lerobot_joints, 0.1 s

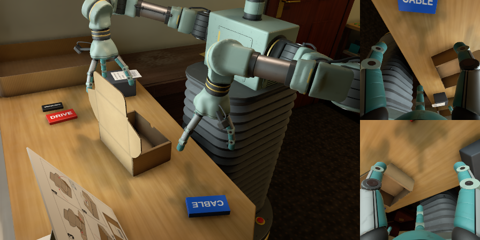R joints 105 45 -93 102 -108 108 9, 484 -212 990, -2 14 -99, -97 -24 -2, 142, tips 0 -82 147, 71 41 146, -71 41 146. L joints 114 53 -102 120 -102 98 39, 415 212 993, 3 -13 -99, 100 7 2, 142, tips 0 82 147, 71 -41 147, -71 -41 147. Torso joints 302. Base. Camera 900 682 1482, -54 -64 -55, -79 61 6
{"right_j1.pos": 104.6, "right_j2.pos": 44.9, "right_j3.pos": -92.9, "right_j4.pos": 101.7, "right_j5.pos": -108.1, "right_j6.pos": 108.4, "right_j7.pos": 8.6, "right_grip.pos": 100, "right_thumb_x.pos": 0.0, "right_thumb_y.pos": -81.9, "right_thumb_z.pos": 146.9, "right_index_x.pos": 71.4, "right_index_y.pos": 40.8, "right_index_z.pos": 146.4, "right_middle_x.pos": -70.6, "right_middle_y.pos": 40.8, "right_middle_z.pos": 146.4, "left_j1.pos": 113.9, "left_j2.pos": 53.2, "left_j3.pos": -101.7, "left_j4.pos": 119.8, "left_j5.pos": -101.9, "left_j6.pos": 98.1, "left_j7.pos": 39.1, "left_grip.pos": 100, "left_thumb_x.pos": 0.0, "left_thumb_y.pos": 82.0, "left_thumb_z.pos": 146.5, "left_index_x.pos": 70.5, "left_index_y.pos": -40.6, "left_index_z.pos": 146.9, "left_middle_x.pos": -71.2, "left_middle_y.pos": -41.0, "left_middle_z.pos": 146.7, "t1.pos": 301.8, "forward.pos": 0.0, "left.pos": 0.0, "turn_left.pos": 0.0}

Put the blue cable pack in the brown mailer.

{"right_j1.pos": 104.6, "right_j2.pos": 44.7, "right_j3.pos": -92.8, "right_j4.pos": 101.8, "right_j5.pos": -108.1, "right_j6.pos": 108.4, "right_j7.pos": 8.8, "right_grip.pos": 100, "right_thumb_x.pos": 0.0, "right_thumb_y.pos": -82.0, "right_thumb_z.pos": 146.8, "right_index_x.pos": 71.4, "right_index_y.pos": 40.7, "right_index_z.pos": 146.5, "right_middle_x.pos": -70.5, "right_middle_y.pos": 40.7, "right_middle_z.pos": 146.5, "left_j1.pos": 114.0, "left_j2.pos": 53.3, "left_j3.pos": -101.7, "left_j4.pos": 119.9, "left_j5.pos": -102.1, "left_j6.pos": 98.2, "left_j7.pos": 39.0, "left_grip.pos": 100, "left_thumb_x.pos": 0.0, "left_thumb_y.pos": 81.9, "left_thumb_z.pos": 146.5, "left_index_x.pos": 70.6, "left_index_y.pos": -40.8, "left_index_z.pos": 146.9, "left_middle_x.pos": -70.9, "left_middle_y.pos": -40.9, "left_middle_z.pos": 146.7, "t1.pos": 301.8, "forward.pos": 0.5, "left.pos": 0.9, "turn_left.pos": -0.1}
